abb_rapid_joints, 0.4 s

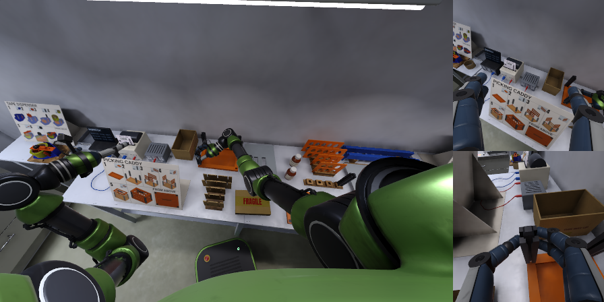R joints -4 33 47 62 -99 5, 664 24 154, 36 77 -53, 91 -41 3, 19, tips 0 -18 144, 12 18 146, -12 19 146. L joints 36 15 140 71 -108 86, 525 333 488, 84 0 -54, 0 -100 0, 126, tips 0 75 145, 12 -74 147, -12 -74 147. Torso joints 776. Base. Camera 106 -17 922, 57 -14 -81, -24 -97 0
T_ROB_R: MoveAbsJ [-4.4,32.9,47.0,62.1,-99.3,4.6], vmax, fine, tool0;
T_ROB_R: g_MoveTo 19.1;
T_ROB_R: Set_thumb [0.0,-17.7,144.1];
T_ROB_R: Set_index [11.5,18.5,146.1];
T_ROB_R: Set_middle [-11.5,18.5,146.0];
T_ROB_L: MoveAbsJ [35.9,14.8,140.2,71.3,-108.1,86.0], vmax, fine, tool0;
T_ROB_L: g_MoveTo 126.1;
T_ROB_L: Set_thumb [0.0,75.2,145.4];
T_ROB_L: Set_index [11.5,-74.1,146.5];
T_ROB_L: Set_middle [-11.5,-74.1,146.5];
Set_torso [775.6];
Set_base [0.0,0.0,0.0];

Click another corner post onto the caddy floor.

T_ROB_R: MoveAbsJ [-4.3,32.7,47.4,61.9,-99.2,4.4], vmax, fine, tool0;
T_ROB_R: g_MoveTo 4.4;
T_ROB_R: Set_thumb [0.0,13.6,127.8];
T_ROB_R: Set_index [11.5,-11.2,131.3];
T_ROB_R: Set_middle [-11.5,-10.2,132.2];
Set_base [0.1,0.0,0.0];
